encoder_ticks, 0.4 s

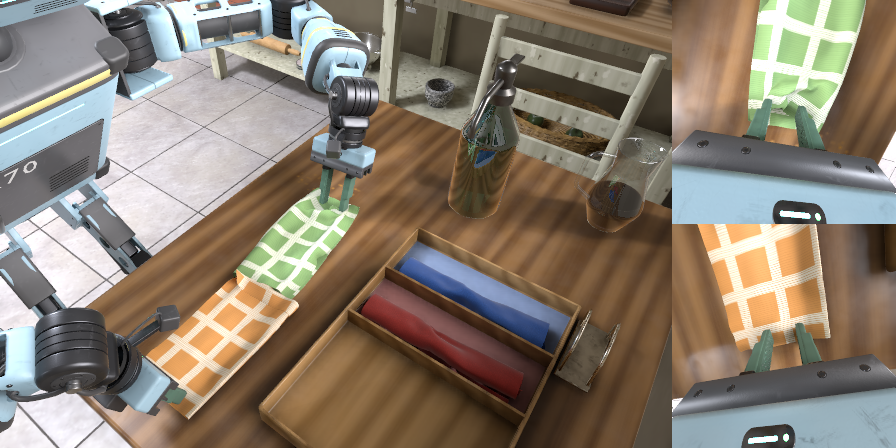R joints 117 37 -86 92 95 -74 -37, 563 -122 776, -1 33 -94, 100 1 0, 32. L joints 128 67 -101 100 -74 69 126, 520 332 782, 4 -34 -94, -99 -11 0, 34. Torso joints 283. Base. Camera 962 -244 1446, -43 56 -71, 80 60 0
3374,2466,1068,3100,3130,1210,1627,32,3507,2806,894,3190,1208,2838,3477,34,283,0,0,2048

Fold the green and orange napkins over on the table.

3372,2465,1067,3099,3128,1212,1626,32,3502,2805,893,3189,1205,2833,3476,34,283,0,0,2048
